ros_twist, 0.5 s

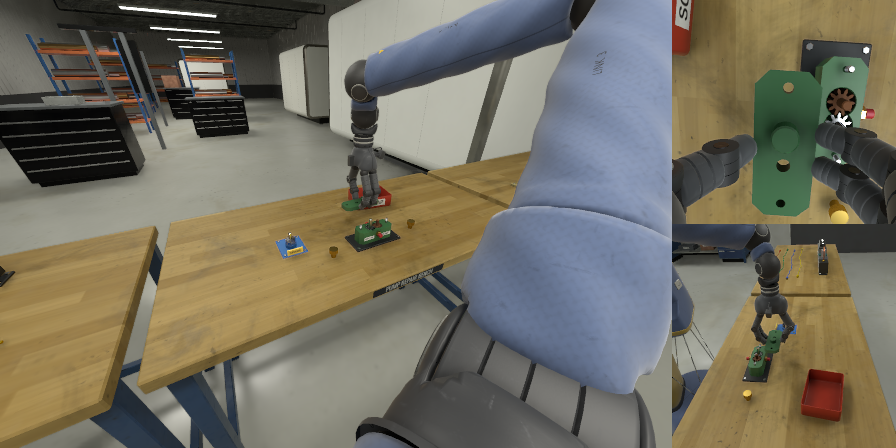R 554 -660 129, 0 -1 -100, -94 35 0, 45, tips 0 -34 176, 15 34 178, -15 34 178. Camera 115 -73 475, 59 -62 -52, -73 -69 0

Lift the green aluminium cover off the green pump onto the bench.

twist: {linear: {x: 0.148, y: -0.016, z: -0.124}, angular: {x: 0.00, y: 0.00, z: 0.00}}
gripper: {position: 0.030}
thumb: {thumb_x: 0.000, thumb_y: 0.000, thumb_z: 0.000}
index: {index_x: 0.000, index_y: 0.000, index_z: 0.000}
middle: {middle_x: 0.000, middle_y: 0.000, middle_z: 0.000}
